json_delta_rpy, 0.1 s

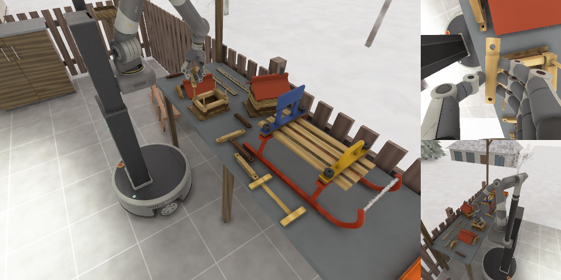R 376 -84 201, -19 7 -98, 93 -32 -20, 18, tips 0 -21 174, 30 20 178, 0 21 178, -30 21 178. Base. Camera -172 -1186 867, 37 62 -69, 85 -53 -2

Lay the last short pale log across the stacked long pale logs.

{"arm": {"position": {"x": -1.3, "y": -17.4, "z": -0.3}, "rotation": {"roll": -0.2, "pitch": -0.3, "yaw": 3.2}, "grip": 0.02}}
